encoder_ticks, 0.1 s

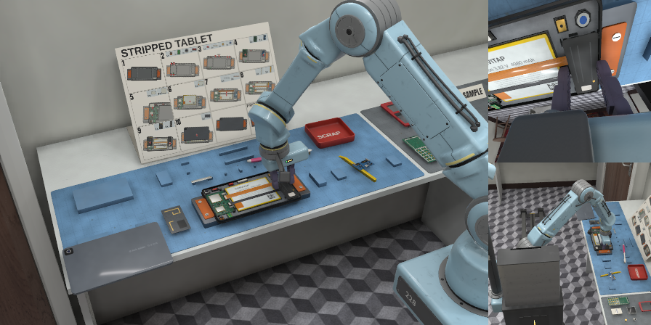R joints 65 46 2 104 -17 41 21, 275 -451 33, -7 5 -100, -100 -1 7, 31. Torso joints 518. Base. Camera 740 480 877, -30 -74 -60, -92 39 -2
2786,2567,2069,3230,1857,2512,2286,31,518,0,0,2048

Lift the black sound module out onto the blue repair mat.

2788,2571,2060,3237,1853,2503,2288,31,517,0,0,2048
